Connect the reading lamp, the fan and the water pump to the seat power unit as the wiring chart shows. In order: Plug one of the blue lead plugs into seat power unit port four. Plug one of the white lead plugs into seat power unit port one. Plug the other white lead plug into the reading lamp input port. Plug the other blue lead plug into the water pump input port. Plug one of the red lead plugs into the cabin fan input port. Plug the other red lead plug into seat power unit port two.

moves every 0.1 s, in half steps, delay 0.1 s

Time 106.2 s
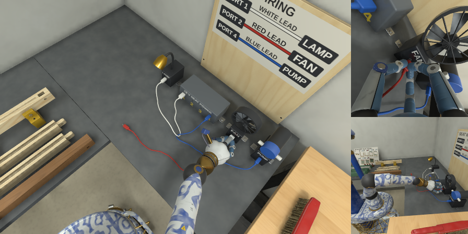C564 R562694321565544562576455453003t500487645i502502640m489507645e491639212

R511504512t498529479i489494492m531471463e516514505
R514504513t498530478i488493491m532470461e514512508
Rt498528480m530471465e509510509
R509504509t498528481
R505504504t500527481i479486478m534480468
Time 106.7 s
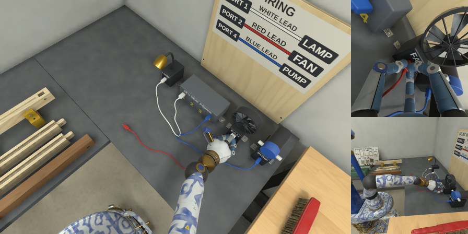C564 R563694322565544562576455453003t500487644i501502640m489507645e493641213

R504502503
R503502501
Rm532477469
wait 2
R504502503
R505502504
R507504505m530476469
R509506509
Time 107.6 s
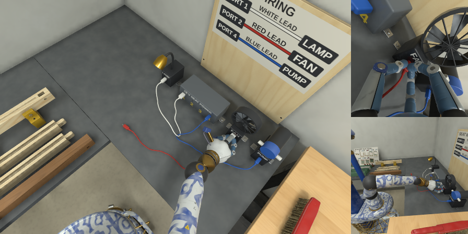C564 R563694322565543562576455452002t500488644i501502639m491509644e493641213

R511506508
R511506508
R507506505i480487480m530475470
R503506501t500526483i482489483m528476471
hold
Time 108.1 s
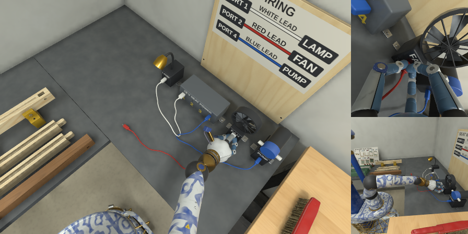C564 R564694322565543562575455452001t500489643i499501637m495511644e493641213

hold
R503506496
R501504490t500518488i498498502m515484482
R501502490t500514490i507505511m508486489
Rt500508494i513509518m499491499
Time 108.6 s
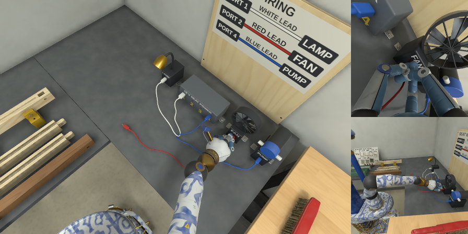C564 R562694323565543563576455453009t500500640i481486620m514501631e493641213

Rt500487508i526518525m478507516
Rt500486508i526518523m478507515
Rt500486507i525517520
Rt500495503i521515515m490502504
R500500500500500500500t500503499i519515513m489498503
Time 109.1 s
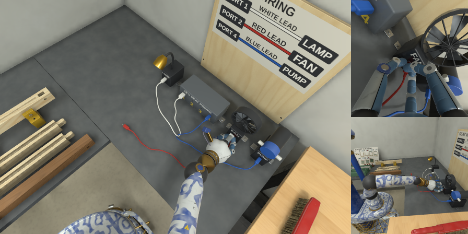C564 R563694322565543563576455453005t500483649i504497641m497509645e492641212

Rt500506497i515514509m489496503
Rt500504498i502503502m491498503
Rt500502499i497499499m492497503
Ri496498498m492496502
R500500500m491496502
Rm491495502
